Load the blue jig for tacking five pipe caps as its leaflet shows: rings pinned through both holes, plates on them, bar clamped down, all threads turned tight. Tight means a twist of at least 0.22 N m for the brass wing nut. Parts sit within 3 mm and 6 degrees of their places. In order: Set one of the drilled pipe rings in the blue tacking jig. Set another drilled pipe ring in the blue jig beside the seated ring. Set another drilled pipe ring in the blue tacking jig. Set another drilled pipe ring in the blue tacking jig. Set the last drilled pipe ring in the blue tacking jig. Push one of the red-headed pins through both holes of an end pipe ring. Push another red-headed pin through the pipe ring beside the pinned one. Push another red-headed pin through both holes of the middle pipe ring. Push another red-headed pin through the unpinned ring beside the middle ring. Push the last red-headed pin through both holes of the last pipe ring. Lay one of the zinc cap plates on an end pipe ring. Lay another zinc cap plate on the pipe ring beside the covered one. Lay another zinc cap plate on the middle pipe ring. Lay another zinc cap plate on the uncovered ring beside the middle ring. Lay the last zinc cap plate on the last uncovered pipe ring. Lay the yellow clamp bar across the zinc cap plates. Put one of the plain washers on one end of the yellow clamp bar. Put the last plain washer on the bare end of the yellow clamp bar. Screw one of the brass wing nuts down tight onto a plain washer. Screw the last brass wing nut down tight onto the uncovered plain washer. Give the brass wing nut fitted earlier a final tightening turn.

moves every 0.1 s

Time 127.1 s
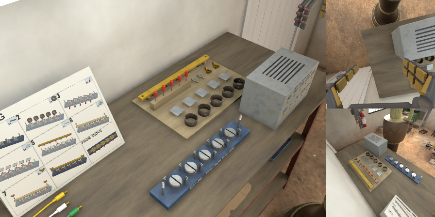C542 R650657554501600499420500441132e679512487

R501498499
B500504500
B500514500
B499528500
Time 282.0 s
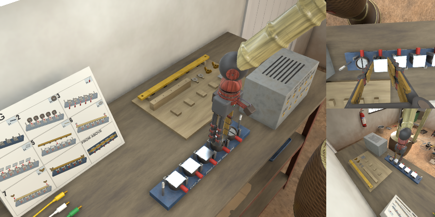C542 R551700439500600500430500428045e624557422

R501509498
R501510499
R501507500500500500510
R502503500500500500508
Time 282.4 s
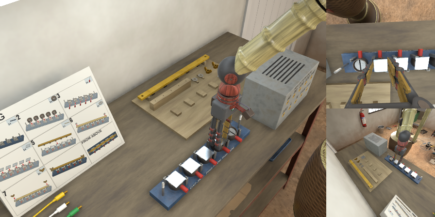C542 R551704439500600499431500428045e621558422

hold
hold
hold
hold
hold
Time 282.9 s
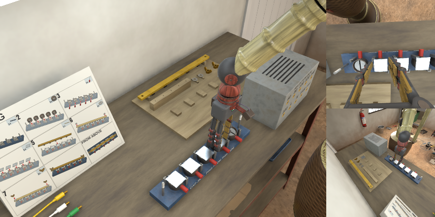C542 R551704439500600499431500428053e621559422

hold
R501491501
R502485505500500500507
R505484518
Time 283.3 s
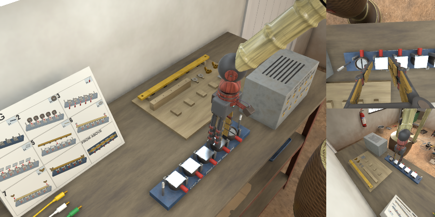C542 R551701441500600499431500428053e623557422

R509489532
R511494545
R511497551
R512499553
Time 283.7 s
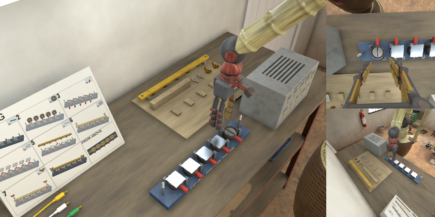C542 R555699460500600498431499428060e625557429

R513499553501500500500
R513498553
R513498552
R513499553
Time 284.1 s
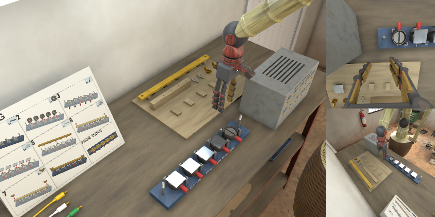C542 R560699483500600498431499428060e625559439

R513499553
R512498553
R512498553
R513499553
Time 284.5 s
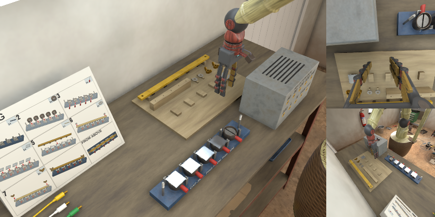C542 R564699503500600498431499428060e624563450

R513499553
R512498553
R512499552
R512503550
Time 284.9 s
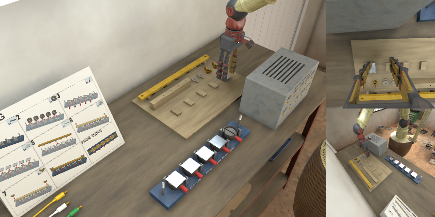C542 R569699529500600498431499428060e624568462

R511508544
R507513528
R503514513
R502508503
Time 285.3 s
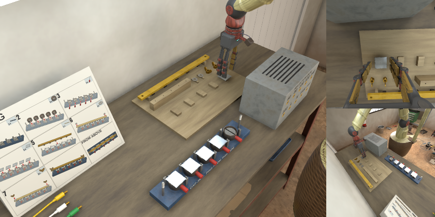C542 R571705540500600498431499428060e622575471

hold
R501499499
R501499499501500501500
hold
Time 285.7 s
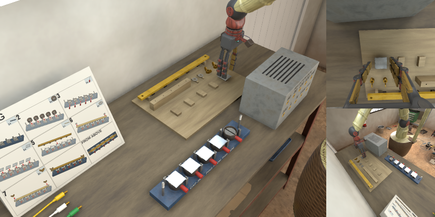C542 R571705540500600500431500428060e622575471

hold
hold
hold
R501504499500501499495
R501510499
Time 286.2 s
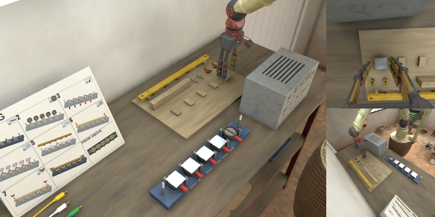C542 R571707540501600500430500428060e622575471

R501512499500501500500
R501509500
R501503500
hold
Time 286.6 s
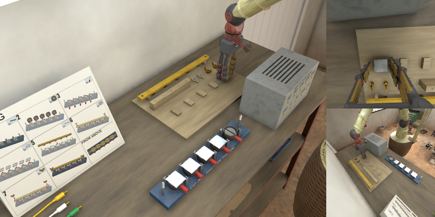C542 R571711540500600500430500429055e621577472

R501498500
R501499500500500500483
hold
hold
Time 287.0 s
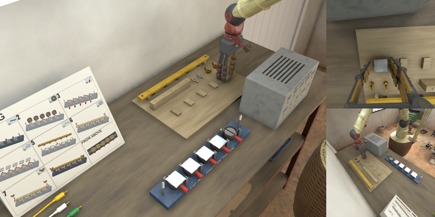C542 R571711540501600500430500429055e621577472

hold
hold
hold
hold
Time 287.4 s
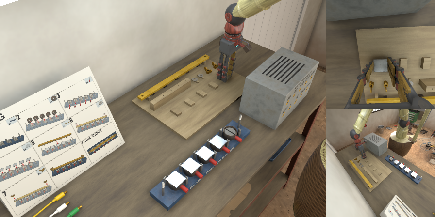C542 R571711540500600500430500429045e621577472

hold
R502498500500500500490
hold
hold
R501498499
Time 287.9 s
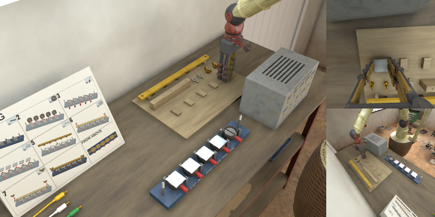C542 R571711540501600500430500429045e621577472

hold
hold
hold
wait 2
R501489500
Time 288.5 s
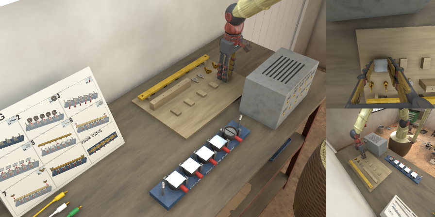C542 R571711539501600500430500429045e621577472

R501477499
R500463495
R499457488
R495462476
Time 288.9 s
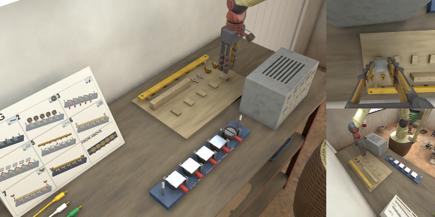C542 R570695536500600500430500429045e624571467

R491473464
R489486455
R488494450
R490499448
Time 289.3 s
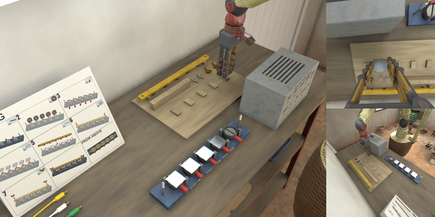C542 R565691517501600501430501429045e626563455

R491499448
R493498448
R495498447
R497499447
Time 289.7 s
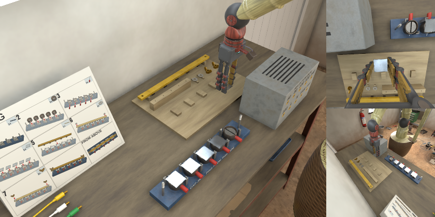C542 R562691494501600501430501429045e628558443

R498499447499499501500
R500499447
R502499447
R503499447
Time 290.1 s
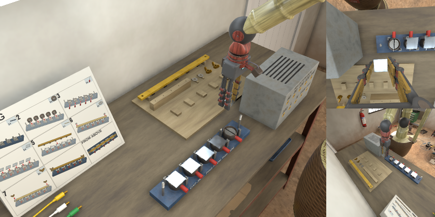C542 R562691474500600501431501428045e632555432

R504500448
R504508454
R504516462
R503520478
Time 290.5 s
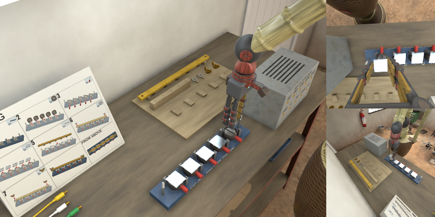C542 R563694454500600501431501428045e634553425

R501518491
R502510498
R502502500
hold
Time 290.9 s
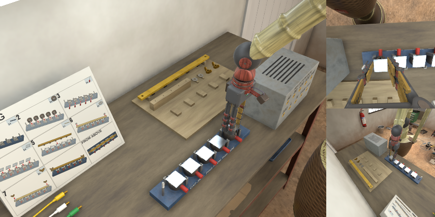C542 R563700452500600500431500428045e632555425

hold
R501503500
R501508501
R501510501
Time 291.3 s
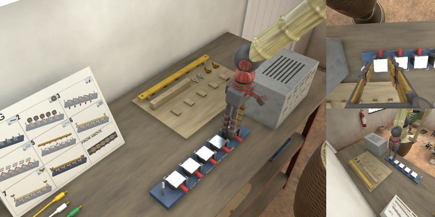C542 R563702452500600500431500428045e630556426

R501508500500500500510
R502504499500500500508
hold
hold
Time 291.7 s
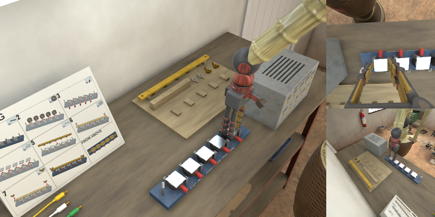C542 R563704452500600500431500428048e629557426

R501498500
hold
hold
hold
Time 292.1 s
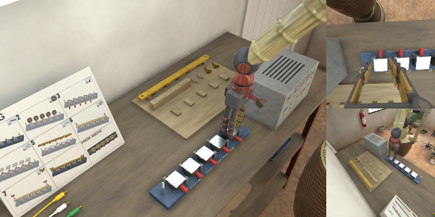C542 R563704452500600500431500428053e628557427

R502489500
R501478502500499500491
R498469510500495500500
R495467520500490500500
